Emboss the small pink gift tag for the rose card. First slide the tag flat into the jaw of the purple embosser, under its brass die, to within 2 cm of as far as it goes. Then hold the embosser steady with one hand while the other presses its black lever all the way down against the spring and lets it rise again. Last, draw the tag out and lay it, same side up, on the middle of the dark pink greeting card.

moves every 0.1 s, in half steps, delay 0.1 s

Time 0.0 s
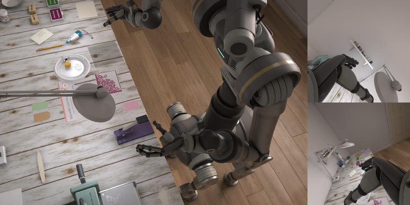C556 R472694473409541493500517599081t513490603i518589604m503590605r489590602l476588586e518633517 L513710357413491549549499587081t513510603i518411604m503411605r489410602l476412586e623763371

hold
Rm500499500
Ri498500500m500484499r500491501l500498501
Ri496500500m500463488r500464495l502480506
Ri496500500m501453468r502446473l505455497
Ri497500500m502465463r502457456l506449473
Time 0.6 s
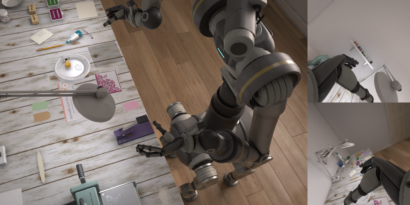C556 R472694473409541493500517599068t513490603i514589604m504552592r490553596l478565591e518633517 L513710357413491549549499587081t513510603i518411604m503411605r489410602l476412586e623763371

Rl503468461
Rm501496489l502490471
Rm500499494
Rr500500496l501500495
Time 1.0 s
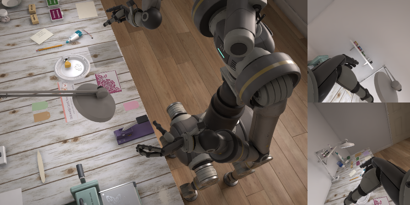C556 R472694473409541493500517599061t513489603i513589604m505537565r491533559l482533554e518633517 L513710357413491549549499587081t513510603i518411604m503411605r489410602l476412586e623763371

Rm500500497r500500498l500500498
R500506502498502498500r500500498l500500498
R499512506491502496500r500500499l500500499
R498520511484504493500e506510517
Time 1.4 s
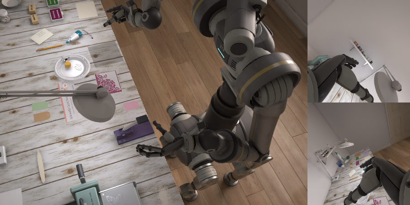C556 R472695474409542493501518598061t513489603i513589604m505537563r491533557l482533551e518633517 L513710357413491549549499587081t513510603i518411604m503411605r489410602l476412586e623763371

R499530515480506490500r500501499l500500499e507512523
R501538514475508489500e506516531
R503544516469510486500e508526537
R505552513462512483500e509534545
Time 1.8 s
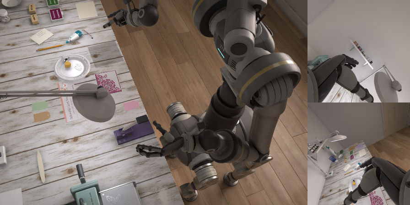C556 R472702476412547490508535593061t513489603i513589604m505537563r491534556l482533550e519636522 L513710357413491549549499587081t513510603i518411604m503411605r489410602l476412586e623763371

R508558511455514481500e514536548
R512562508449516480500e521538551
R515564501445520479500e519548553
R519566494438524478500e522558559
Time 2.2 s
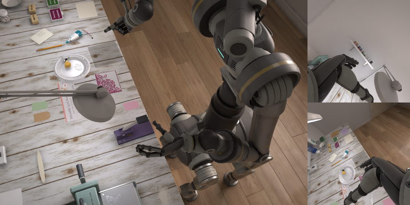C556 R475718478419556480529566569061t513489603i513589604m505537563r491534556l482533550e523647536 L513710357413491549549499587081t513510603i518411604m503411605r489410602l476412586e623763371

R522566485432526477500e528562560
R522562477428528476500e532570557
R524552467423532475500e533580552
R522544459419536474500e536590548
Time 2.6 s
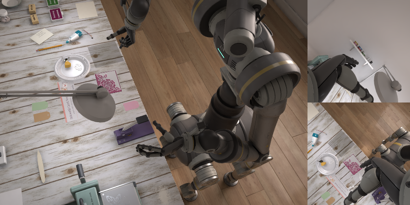C556 R480731472424555467553583516061t513489603i513589604m505537563r491534556l482533550e530662548 L513710357413491549549499587081t513510603i518411604m503411605r489410602l476412586e623763371

R517534452415540472500e542594545
R512522449411542473500e544602538
R506510450407544472500e549604531
R499498453404546471500e553610520
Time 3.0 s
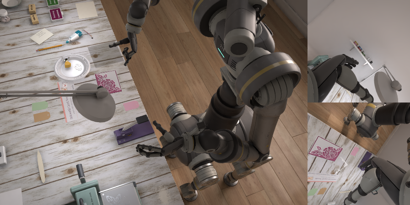C556 R483736462423547458563563454061t513489603i513589604m505537563r491534556l482533550e536678555 L513710357413491549549499587081t513510603i518411604m503411605r489410602l476412586e623763371

R490490459404550469500e553614512
R483482469404550469500e553616497
R478482480404552469500e555616489
R474486495403554467500e555612479
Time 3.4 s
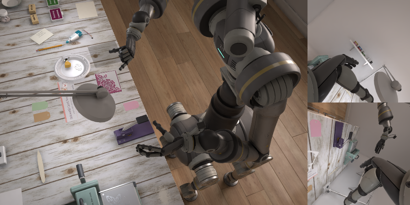C556 R479733455415535460537485408061t513489603i513589604m505537563r491534556l482533550e551709556 L513710357413491549549499587081t513510603i518411604m503411605r489410602l476412586e623763371

R473490506403552467500e554610466
R471500518405554466500e554608454
R476512523407554466500e552604445
R481526528411552465500e550596437
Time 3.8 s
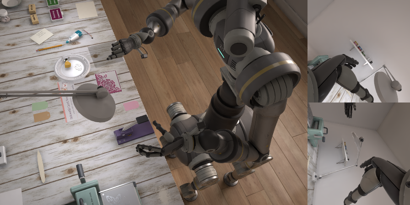C556 R473733458410534472490421440061t513489603i513589604m505537563r491534556l482533550e562732547 L513710357413491549549499587081t513510603i518411604m503411605r489410602l476412586e623763371

R488540529414552467500e547588431
R497552525418552466500e544578426
R508564517423550465500e541570420
R520570506430548465500e539562419
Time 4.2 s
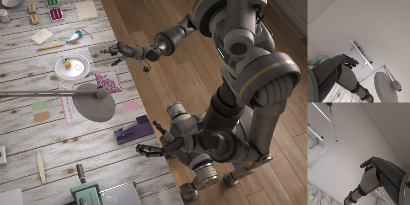C556 R471742464411542481457410500061t513489603i513589604m505537563r491534556l482533550e570746535 L513710357413491549549499587081t513510603i518411604m503411605r489410602l476412586e623763371

R528574496436546466500e536554417
R534572487440542465500e532546416
R540570478446540466500e528538419
R545564468452536467500e525530421
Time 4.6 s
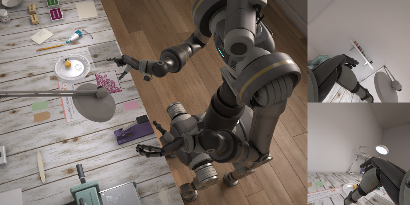C556 R479759462419557486446437556061t513489603i513589604m505537563r491534556l482533550e578758517 L513710357413491549549499587081t513510603i518411604m503411605r489410602l476412586e623763371

R547556462457534470500e522524426
R551550459463530471500e521520431
R548542457468526472500e517514435
R545532458472522475500e513510442
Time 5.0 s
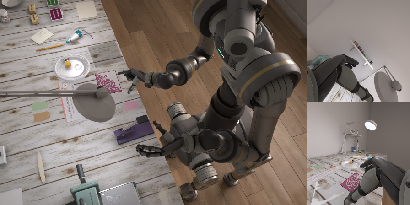C556 R490772454431570484453472583061t513489603i513589604m505537563r491534556l482533550e583763500 L513710357413491549549499587081t513510603i518411604m503411605r489410602l476412586e623763371

R541524461477518478500e510506451
R538518464482516481500e510504457
R530514469485512485500e507502464
R524510477489508488500e507502474
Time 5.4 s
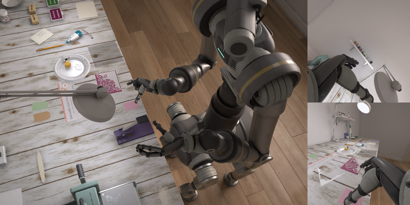C556 R500777444441578480463495593061t513489603i513589604m505537563r491534556l482533550e587765487 L513710357413491549549499587081t513510603i518411604m503411605r489410602l476412586e623763371

R515506485492506491500e504500481
R509502492495504495500e502500489
hold
hold
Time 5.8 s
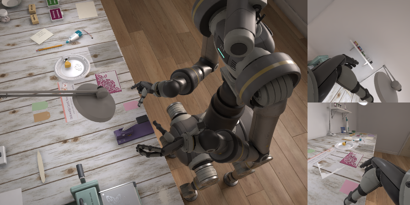C556 R502778442443580479466500594061t513489603i513589604m505537563r491534556l482533550e587765485 L513710357413491549549499587081t513510603i518411604m503411605r489410602l476412586e623763371

R498502500 L502502500498502500500
R498508498502500498500t500503501i500497501 L511510496486506503500
R498514498503500495500t500507501i500493501 L521520492475512505500
R495516497503500495500t500509499i500490498 L525524491471516508500
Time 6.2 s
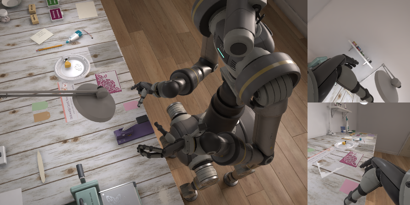C556 R502780442445581480466500594056t513492604i513585605m505537563r491534556l482533550e587765484 L515712356416495554553509584081t513510603i518411604m503411605r489410602l476412586e630759363

R495518497501500496500t500510494i500490493 L525524491469518508500
R496518499501500494500t500511489i500491489 L523526493469516506500
R496516499503500493500t500507492i500497494 L523526493469516506500
R496518499503500495500t500503494i500497494 L523524493469516506500
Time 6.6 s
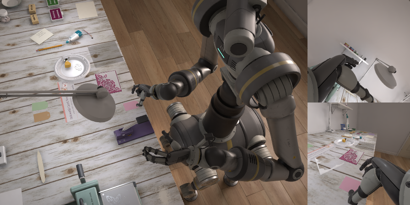C556 R501784441448584481466500594036t513506595i513573596m505537563r491534556l482533550e586766483 L521718355424505564562531572081t513510603i518411604m503411605r489410602l476412586e645741342

R496518499501500496500t500502499i500498500 L525524491469516506500
R496518499501500494500t500509499i501490499m500500498r500500498l501500498 L525524491469516508500
R496516499t500501500i500499500m500500499r501500500l501500500 L523524493469516508500
R496510499502500498500t500506500i500494498m500500499r500500499l500500499 L523524493469518506500
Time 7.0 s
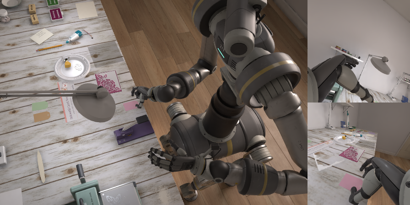C556 R500787441451585482466500594028t513511594i513567595m505537562r492534555l482533549e585766482 L526723353430515570567548557081t513510603i518411604m503411605r489410602l476412586e648725329

Rt501511498i501490496m500500497r500500498l500500498 L523524493469518506500
R500500500t501514498i502486496 L524524495469516508500
Rt500495497i499506498m500500502r500500501l500500501 L524524495471516508500
Rt499488499i498513501 L524524495471516506500
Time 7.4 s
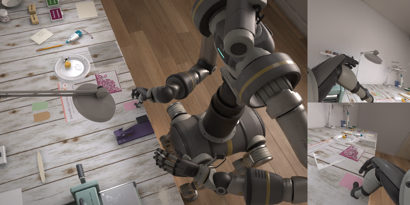C556 R500788441452586483466500594013t514521592i515556591m505537559r492534553l482533548e585766481 L531729352438529573570563534081t513510603i518411604m503411605r489410602l476412586e647710320

Ri498513502 L523522493469516506500
Rr500500501 L525522493469518506500
L525524495469518506500
L524524495469516506500
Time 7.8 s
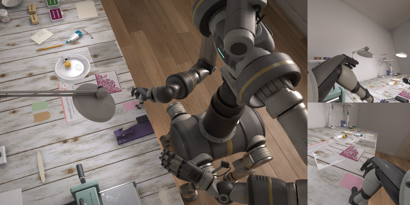C556 R500788441452586483466500594033t513508592i512571593m505537562r492534555l482533550e585766482 L537735351446544572569571509081t513510603i518411604m503411605r489410602l476412586e645701317

L523524493469516506500
L524524495469516506500
L524524495469516506500
L525524495469516506500
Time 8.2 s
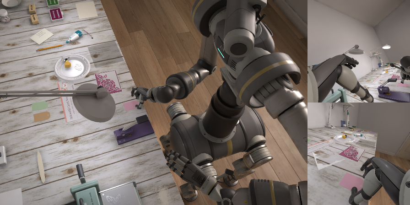C556 R500788441452586483466500594033t513508592i512571593m505537562r492534555l482533550e585766482 L543742349452560565564574479081t513510603i518411604m503411605r489410602l476412586e645697316

L524522495471516506500
L514514497482510504500
hold
hold
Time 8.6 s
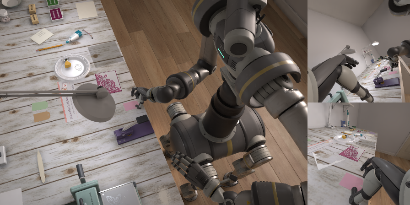C556 R500788441452586483466500594033t513508592i512571593m505537562r492534555l482533550e585766482 L547745349455567559560572464081t513510603i518411604m503411605r489410602l476412586e646696316

hold
R500514502e496500511
R500528502500498500500e486500523
R501532504e481500528 L500500500
R501532504e486500521
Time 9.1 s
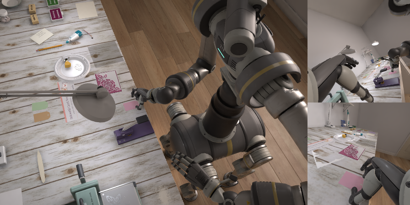C556 R500792441452586482465500594033t513508592i512571593m505537562r492534555l482533550e582766486 L547745349455567559560572464081t513510603i518411604m503411605r489410602l476412586e646695316

R500526502e489500515
R500518500e488500513
hold
R500512500
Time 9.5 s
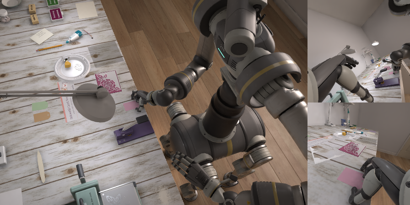C556 R500796442451585482465500594033t513508591i513571592m505537562r492534555l482533550e580766488 L547745349455567559560572464081t513510603i518411604m503411605r489410602l476412586e646695316

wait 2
Rt499502500i500498500
Rt499505499i500494499
Rt500509499i500491499
Rt499509499i500492500
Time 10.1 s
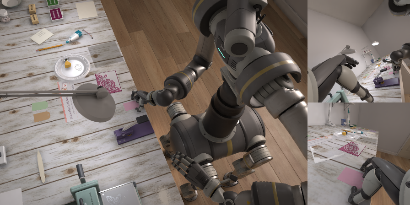C556 R500796442451586482465500594031t514510591i514569591m505537562r492534555l482533550e580766488 L547745349455567559560572464081t513510603i518411604m503411605r489410602l476412586e646696316

Rt498503500i500497500m500500499
Rt498505499i500496499m500500497r500500498l501500498
Rt498506499i500495499
Rm500500497r500500497
Rm500500497l501500498
Rr500500498
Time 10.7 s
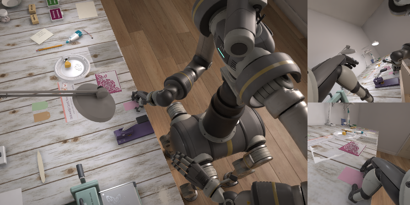C556 R500796442451586482465500594025t515513590i513565590m505537559r492534553l483533548e580766488 L547745349455567559560572464081t513510603i518411604m503411605r489410602l476412586e646696316

hold
R500506502m500500497r500500498l500500498
R500500502
R502490500
R505474495t499506499i501494499m500500498r500500498l500501498
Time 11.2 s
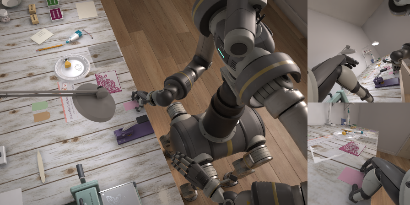C556 R500795442452586482465500594025t514514591i513565591m505537555r492533550l483533545e580766488 L547745349455567559560572464081t513510603i518411604m503411605r489410602l476412586e646696316

R514466487t500504499i500496499m500501498
R533472471500498500500t500502500i500497500m500501500r500501499l500501499
R550482453500496502500m500500502r499502500l500501501e520500480
R552490443500496502500r499501501e519500474
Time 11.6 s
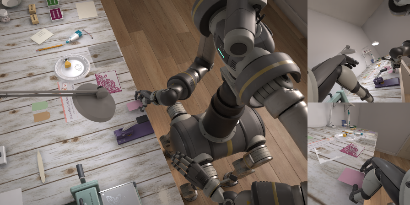C556 R505790437452586481464500593025t513514591i513565591m505538554r492534549l482534544e582766486 L547745349455567559560572464081t513510603i518411604m503411605r489410602l476412586e646696316

R546494437498496502500t501503499m500500502e519498461
R539498433e506498458
R533500430e479500459
R528500429e459502461
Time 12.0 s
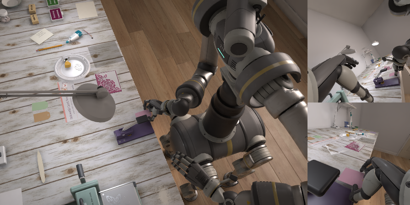C556 R516788421451585480462500592025t514514591i513565592m505537556r491535550l482534545e584766476 L547745349455567559560572464081t513510603i518411604m503411605r489410602l476412586e646696316

R525500434e458500464
R516500460e474498475
Rm500499501r500500501l500499501e492498491
hold
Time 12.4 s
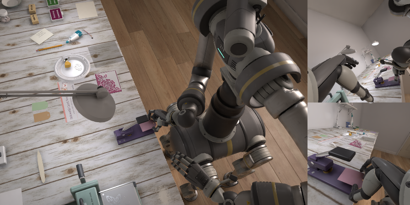C556 R520788411451585480462500593025t514514591i513565592m505537556r491535550l482534545e578765471 L547745349455567559560572464081t513510603i518411604m503411605r489410602l476412586e646695316

hold
hold
R500500500t500503500
hold
hold
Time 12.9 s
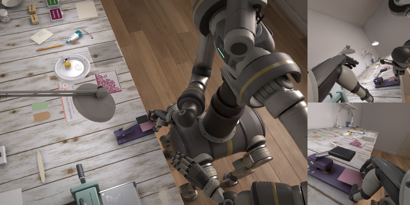C556 R520788412451585480462500592024t514514591i513565592m505536557r491535551l482534546e578765471 L547745349455567559560572464081t513510603i518411604m503411605r489410602l476412586e646695316

R493506497e488502500
R487512497500498500500e478502502
R487514497e476500505
R491514496e478500502
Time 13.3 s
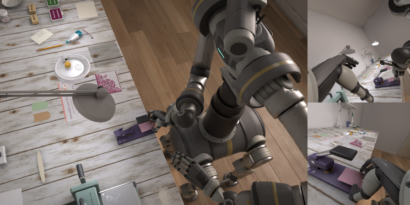C556 R518790411451585480461500592024t514514591i513565592m505536557r491535551l482534546e574766471 L547745349455567559560572464081t513510603i518411604m503411605r489410602l476412586e646696316

R493514497
R493514497
R496508499
hold
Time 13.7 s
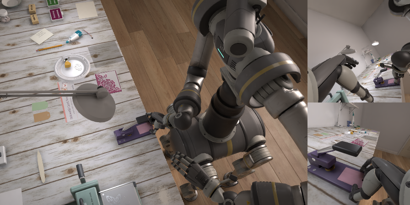C556 R516793410451585480461500592024t514514591i513565591m505536557r491535551l482534546e572766471 L547745349455567559560572464081t513510603i518411604m503411605r489410602l476412586e646696316

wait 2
Rt500502500i500498500
Rt499500500i500500501
Rt500499500i500501500
Rt499499500
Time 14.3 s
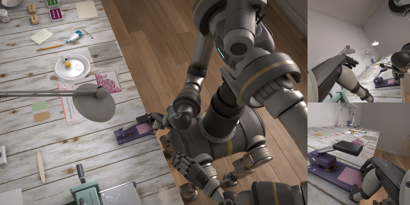C556 R516793410451585480461500592025t514513591i513565592m505536557r491535551l482534546e572766471 L547745349455567559560572464081t513510603i518411604m503411605r489410602l476412586e646696316

Rt499498500i500502500
Ri499503500
Rt499494502i499507502
Rt499489506i499511506m500500503r500500502l500500501
Rt499483510i500516510m500500504r500499504l500500502
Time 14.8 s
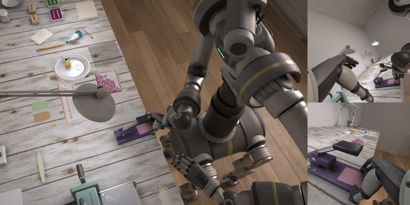C556 R516793410451585479461500592030t514510592i513568592m505536557r491535551l482534546e573766471 L547745349455567559560572464081t513510603i518411604m503411605r489410602l476412586e646696316

Rt497482510i500519511m500500504l500500502
R498510500t497485506i501514507r500500502
Rt500493502i501505502r500500501l500500501
Ri500501500m500500501r500500501l501500501
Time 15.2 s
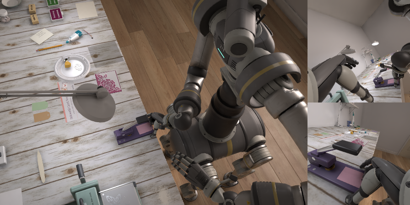C556 R516793410451585480461500592059t512490603i514587604m505536561r491534554l481534548e572766471 L546745349455567559560572464081t513510603i518411604m503411605r489410602l476412586e646696316

Ri499502500
Rl501500501
hold
hold
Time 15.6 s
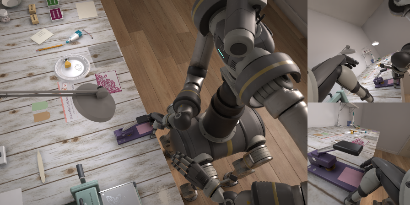C556 R516793410451585480461500592061t513489603i513589604m505536562r491534555l482533549e572766471 L547745349455567559560572465081t513510603i518411604m503411605r489410602l476412586e646696316

Rl500499501
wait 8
R500494500
R502486502
R502482502
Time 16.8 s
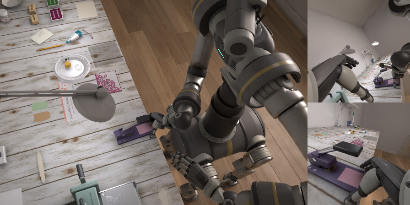C556 R516792410451585479461500592061t513489603i513589604m505536562r491534555l482532550e573766471 L547745349455567559560572464081t513510603i518411604m503411605r489410602l476412586e646696316

R502482500
R505486493500500502500
R511492485499500506500e491498494
R516498480500500510500e483498495
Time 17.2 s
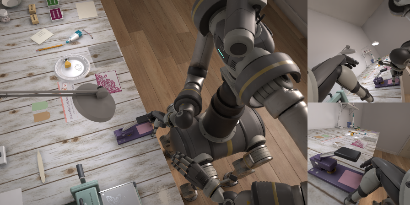C556 R518788409449584479461499592061t513489603i513589604m505536562r491534555l482532550e572766470 L547745349455567559560572464081t513510603i518411604m503411605r489410602l476412586e646696316

R516502478500500512500e478498492
R518504476500500512500e477498488
R518504476500500512500e485496487
R520502476498500513500e498496482
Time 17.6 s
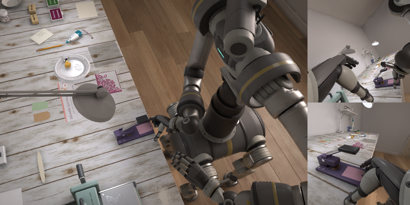C556 R521789404442579480461495592061t513489603i513589604m505536562r491534555l482532550e568765468 L547745349455567559560572464081t513510603i518411604m503411605r489410602l476412586e646696316

R520502476498500513500
R514504481500500510500
hold
hold
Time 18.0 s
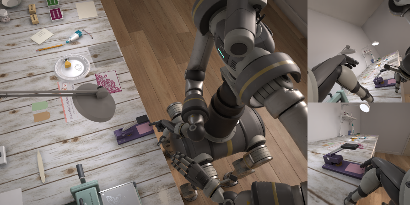C556 R524789400436574479462493592061t513489603i513589604m505536562r491534555l482532550e569764465 L547745349455567559560572464081t513510603i518411604m503411605r489410602l476412586e646696316

hold
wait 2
R500504500
R500510500e488500502
R500512500e484500503
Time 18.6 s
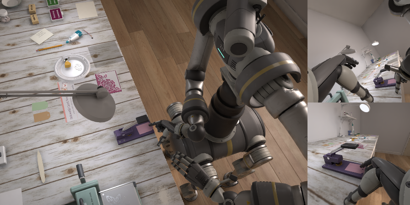C556 R524790400436574479462493592061t513489603i513589604m505536562r491534555l482532550e568764465 L547745349455567559560572464081t513510603i518411604m503411605r489410602l476412586e646696316

R496512501e486498501
R484508493e478496494
R471502488e467494488
R464502485e461492488
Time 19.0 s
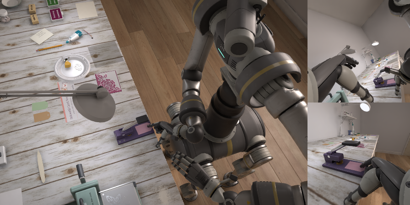C556 R521792399436574480462493592061t513489603i513590604m505536562r491534555l482532550e563764464 L547745349455567559560572464081t513510603i518411604m503411605r489410602l476412586e646696316

R462502485i499499500e460490486
R464500485e461488488
R466500484e471488488
R473500489
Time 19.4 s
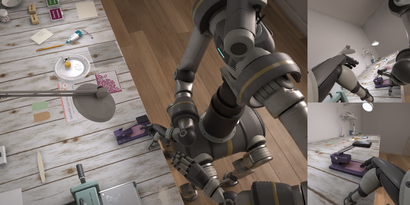C556 R513792395436574480462492592061t513489603i513590603m505536562r491534555l482532550e555761460 L547745349455567559560572465081t513510603i518411604m503411605r489410602l476412586e646696316

R480500494
R489490496i500498501
R498482498
R500486500i500499500
